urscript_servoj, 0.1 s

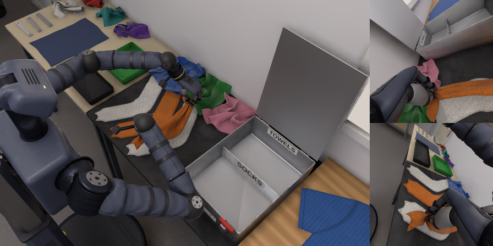R joints 51 32 -58 130 56 -81 19, 390 -10 934, 0 0 -100, 47 88 0, 0, tips 14 39 124, 22 50 126, 4 51 125, -13 47 122, -28 49 109. L joints 80 15 -81 63 90 -56 -19, 650 -25 933, 0 0 -100, -46 89 0, 0, tips 15 -38 125, 22 -51 126, 4 -51 125, -12 -47 122, -28 -49 110. Torso joints 673. Base. Camera -26 -738 2062, 41 46 -79, 73 -68 -1
servoj([0.8896, 0.5639, -1.0106, 2.2623, 0.9755, -1.4148, 0.3312]) # right
rq_move(255) # right
set_thumb([0.014, 0.039, 0.124]) # right
set_index([0.022, 0.050, 0.126]) # right
set_middle([0.004, 0.051, 0.125]) # right
set_ring([-0.013, 0.047, 0.122]) # right
set_little([-0.028, 0.049, 0.109]) # right
servoj([1.4027, 0.2548, -1.4073, 1.0960, 1.5621, -0.9828, -0.3271]) # left
rq_move(255) # left
set_thumb([0.015, -0.038, 0.125]) # left
set_index([0.022, -0.051, 0.126]) # left
set_middle([0.004, -0.051, 0.125]) # left
set_ring([-0.012, -0.047, 0.122]) # left
set_little([-0.028, -0.049, 0.110]) # left
set_torso([0.673])
set_base([0.000, 0.000, 0.0000])

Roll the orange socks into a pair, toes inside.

servoj([0.9090, 0.4765, -1.0470, 2.2085, 0.9331, -1.4306, 0.3567]) # right
set_thumb([0.019, 0.070, 0.109]) # right
set_index([0.019, 0.032, 0.118]) # right
set_middle([0.005, 0.042, 0.121]) # right
set_ring([-0.013, 0.047, 0.121]) # right
servoj([1.4012, 0.3083, -1.4085, 1.1050, 1.5982, -0.9872, -0.3791]) # left
set_thumb([0.020, -0.071, 0.108]) # left
set_index([0.019, -0.032, 0.116]) # left
set_middle([0.005, -0.042, 0.121]) # left
set_little([-0.028, -0.050, 0.110]) # left
set_base([0.000, 0.000, -0.0001])
